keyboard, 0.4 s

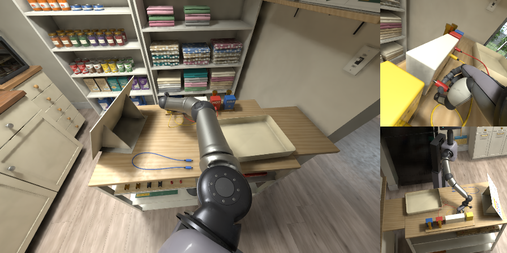R -45 584 642, -3 90 44, 100 -1 8, 2, tips 15 28 90, 15 48 91, 6 38 54, -9 36 48. Base. Head -58 49. Camera 1472, 0 75 66, 100 0 0

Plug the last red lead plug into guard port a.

> a1 f5 w3 x2 thumb 2 8 -5 index 2 -7 -7 middle 0 0 -1 ring 0 0 -1
